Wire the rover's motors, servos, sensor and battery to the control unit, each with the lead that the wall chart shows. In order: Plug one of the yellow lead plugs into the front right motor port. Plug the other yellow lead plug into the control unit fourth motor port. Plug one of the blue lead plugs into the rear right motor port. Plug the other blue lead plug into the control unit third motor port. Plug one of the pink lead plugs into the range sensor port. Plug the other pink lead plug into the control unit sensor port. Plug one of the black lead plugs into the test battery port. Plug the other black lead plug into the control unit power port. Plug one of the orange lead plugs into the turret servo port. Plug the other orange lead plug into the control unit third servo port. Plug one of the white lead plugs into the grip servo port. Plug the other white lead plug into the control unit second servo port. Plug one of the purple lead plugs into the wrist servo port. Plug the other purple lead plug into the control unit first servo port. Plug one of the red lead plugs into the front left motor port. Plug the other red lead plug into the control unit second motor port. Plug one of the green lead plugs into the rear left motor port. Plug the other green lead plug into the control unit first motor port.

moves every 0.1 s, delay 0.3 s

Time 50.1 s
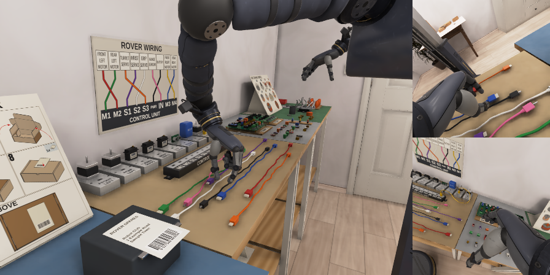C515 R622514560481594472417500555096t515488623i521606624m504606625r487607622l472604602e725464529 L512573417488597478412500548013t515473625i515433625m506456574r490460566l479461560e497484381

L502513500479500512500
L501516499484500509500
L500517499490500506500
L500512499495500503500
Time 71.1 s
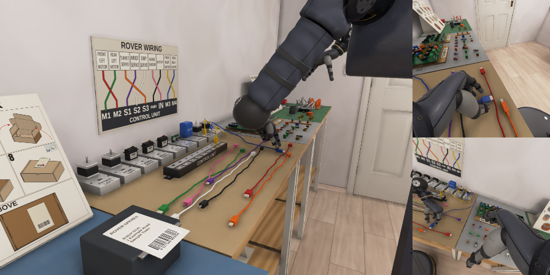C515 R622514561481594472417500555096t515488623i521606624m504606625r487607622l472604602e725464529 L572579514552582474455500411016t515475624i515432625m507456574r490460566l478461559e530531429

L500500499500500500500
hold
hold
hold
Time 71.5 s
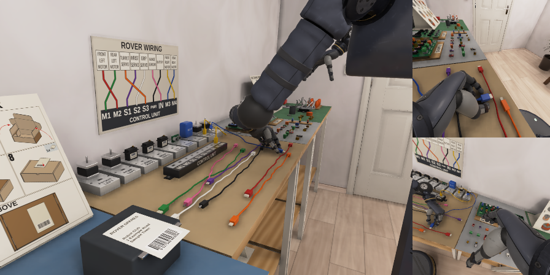C515 R622514561481594472417500555096t515488623i521606624m504606625r487607622l472604602e725464529 L573583514556578471454500411016t515475624i515432625m507456574r490460566l478461559e532532430

Lt499495500i500505500
hold
Lt499495500i500505500
Lt500496500i501506500
Lt500496500i501505500
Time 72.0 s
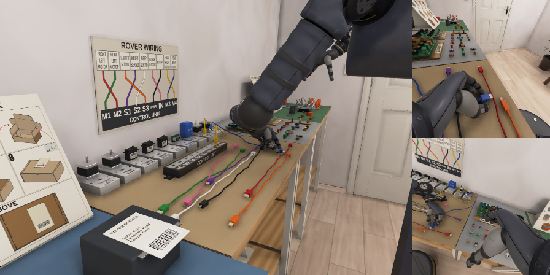C515 R622514561481594472417500555096t515488623i521606624m504606625r487607622l472604602e725464529 L573583514556578471454500411011t515472624i515436626m507456574r490460566l478461559e532532430

Lt500496500i501506500
Lt500497499i500504499
Lt500492497i501509497m500500498r500500498l501500499
Lt501488496i502511495m500500497r500500497l501500497
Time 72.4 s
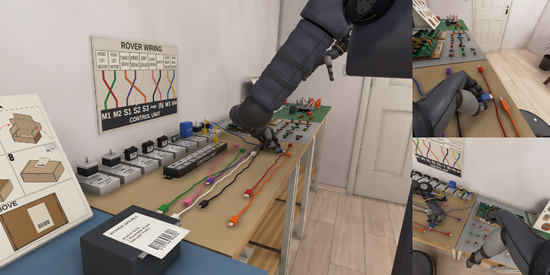C515 R622514561481594472417500555096t515488623i521606624m504606625r487607622l472604602e725464529 L573583514556578471454500411006t516469625i516440626m507456574r490460566l478461559e532532430

Lt500491497i501507497m500500497
Lt500490497i501508497m500500497r500500497l501500497
Lm500500497r500500497
Lt501491498m500500497l500500498
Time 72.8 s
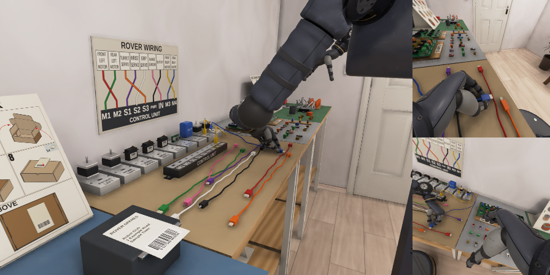C515 R622514561481594472417500555096t515488623i521606624m504606625r487607622l472604602e725464529 L573583514556578471454500411004t515468624i516442625m507456572r490460564l479461557e532532430

Lm500500497r499500497l500500498
Lt501492498m500500497l500500498
Lt501495499i501506499m500500497r500499498l500499498
L500498500
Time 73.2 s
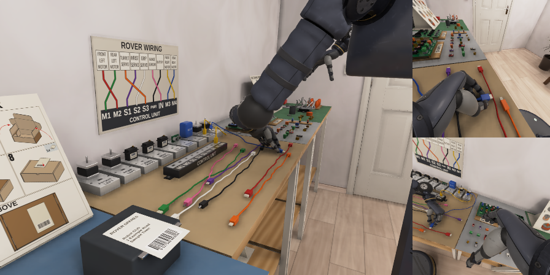C515 R622514561481594472417500555096t515488623i521606624m504606625r487607622l472604602e725464529 L573583514556578471454500411004t515468624i516441625m507456567r490460560l479461554e532532430

L500493500i501506498l500499499
L500486500r499498499l500499500
L500478500
L500476500
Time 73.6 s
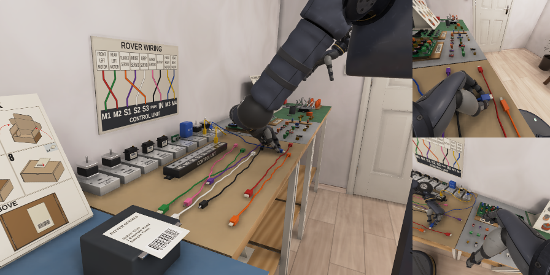C515 R622514561481594472417500555096t515488623i521606624m504606625r487607622l472604602e725464529 L573581514556578471454500411005t515468624i516441626m507456565r490459558l479460552e531532430

L499484500
hold
hold
hold
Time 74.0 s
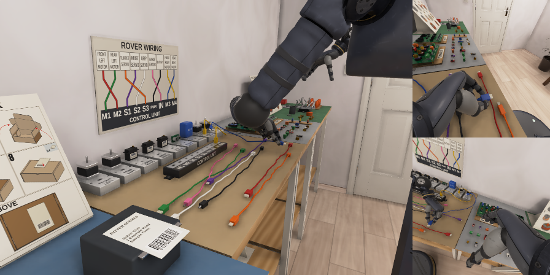C515 R622514561481594472417500555096t515488623i521606624m504606625r487607622l472604602e725464529 L573573514556578471454500411005t515468624i516441625m507456565r490458558l478459552e529530429

L506489498500503499500
L511478496499505498500
L515469494499507498500
L516466493498508498500t501493498
L517464493498508498500
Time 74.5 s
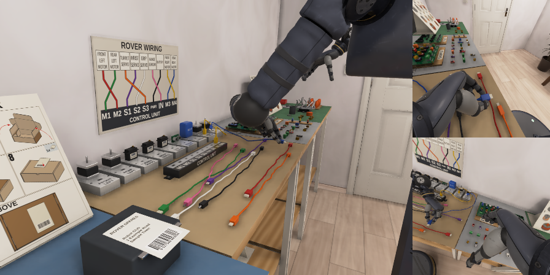C515 R622514561481594472417500555096t515488623i521606624m504606625r487607622l472604602e725464529 L574572514556577470453500412005t515468624i516441625m507456565r490458558l478459552e529530429

L518465493498508497500t501491498i501507498
L520466493498507497500t501490497i502509497m500500499r500500499l500500499
L521466493498506498500t500492498i501508498
L523467492498505498500t500495498i500506498
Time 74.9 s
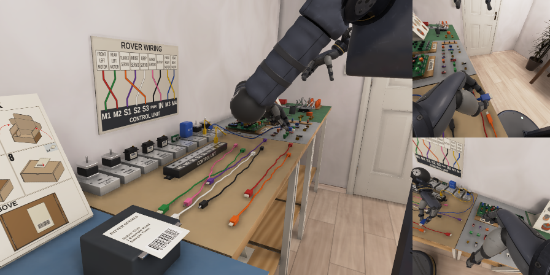C515 R622514561481594472417500555096t515488623i521606624m504606625r487607622l472604602e725464529 L581556510554575462442500418004t516468624i516441625m507456565r490458558l478459552e527528433

L524469491499504498500
L526471490499503498500i501506498m500500501l501500501
L528472490t501494499r500500501
L530474490
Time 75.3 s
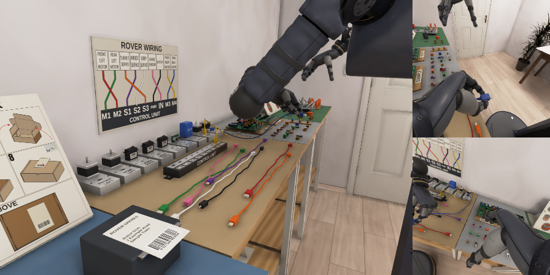C515 R622514561481594472417500555096t515488623i521606624m504606625r487607622l472604602e725464529 L589543508553573456436500423004t515467624i516441625m507456564r490458557l478459552e527526437

L531475489499499499500
L532477489499498499500
L532478489500498499500
L532479489500497499500
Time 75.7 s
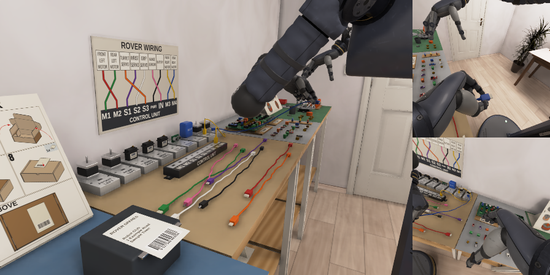C515 R622514561481594472417500555096t515488623i521606624m504606625r487607622l472604602e725464529 L602530503553571454434500425005t515468624i516441625m507456565r490458558l479459552e530526441

L533479488500497500500
L533480488500497500500
L532480489500497500500
L528482490500497500500
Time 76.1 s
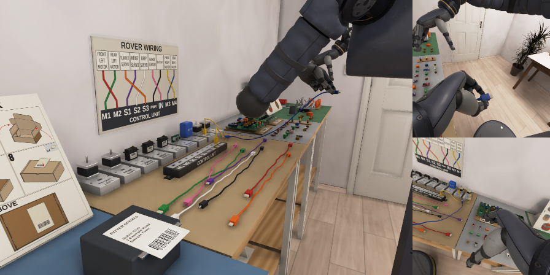C515 R622514561481594472417500555096t515488623i521606624m504606625r487607622l472604602e725464529 L616521498555571456437500422005t515468624i516441625m507456565r490458558l479459552e534527445

L523486492500497500500
L513492495
hold
hold
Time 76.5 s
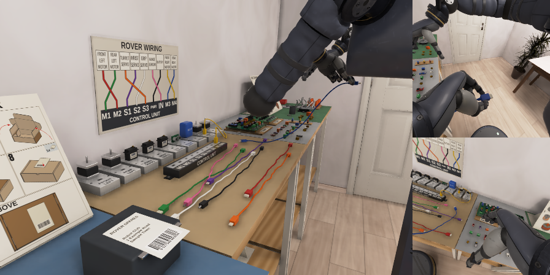C515 R622514561481594472417500555096t515488623i521606624m504606625r487607622l472604602e725464529 L628514494557571458440500420005t515468624i516441625m507456565r490458558l479459552e539527450

hold
hold
hold
hold
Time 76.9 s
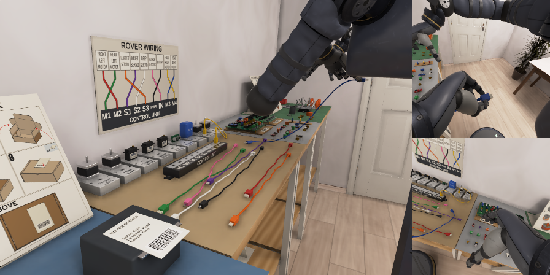C515 R622514561481594472417500555096t515488623i521606624m504606625r487607622l472604602e725464529 L631511493557571459442500419005t515468624i516441625m507456565r490458558l479459552e541527451

L500500500
hold
hold
hold
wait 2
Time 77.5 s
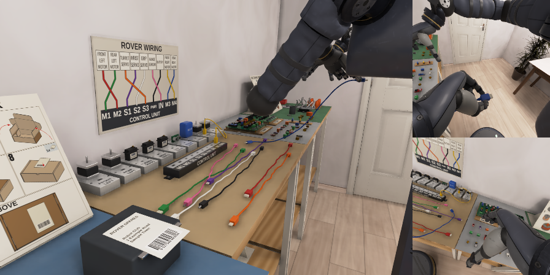C515 R622514561481594472417500555096t515488623i521606624m504606625r487607622l472604602e725464529 L631512493557571459442500419005t515468624i516441625m507456565r490458558l479459552e541527451

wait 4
R500501500 L500499500
R500505500e500505500 Le500502504
R500510500e500511500 Le500506507
R500514500e500515500 Le500509510
R500515500e500516500 Le501509511
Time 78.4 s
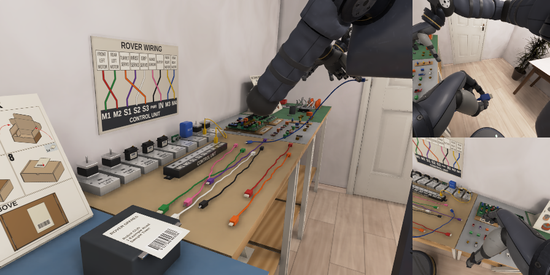C515 R622514561481594472417500555096t515488623i521606624m504606625r487607622l472604602e725465529 L631511493557571459442500419005t515468624i516441625m507456565r490458558l479459552e541527452

R500515500e500517500 Le501509511
R500514499e500515500 Le501508510
R500511499e500511500 L500500499e501506507
R500506500e500506500 Le500503503
